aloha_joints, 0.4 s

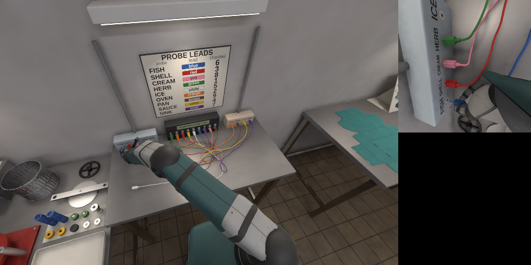R joints -52 73 63 0 167, 562 625 890, 50 85 -15, 6 -21 -98, 1, tips 18 34 124, 17 57 126, 6 45 63. Torso joints 710. Base. Head 0 48. Camera 19 173 1661, 67 -1 -74, -1 -100 0
[-0.903, 1.273, 1.091, -0.004, 2.914, 0.01, 0.018, 0.034, 0.124, 0.017, 0.057, 0.126, 0.006, 0.045, 0.063, 0.710, 0.000, 0.000, 0.000, -0.009, 0.839]

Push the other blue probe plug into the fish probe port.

[-0.895, 1.294, 1.042, 0.024, 2.912, 0.00, 0.017, 0.048, 0.119, 0.019, 0.040, 0.119, 0.006, 0.045, 0.063, 0.710, 0.000, 0.000, 0.000, -0.009, 0.837]
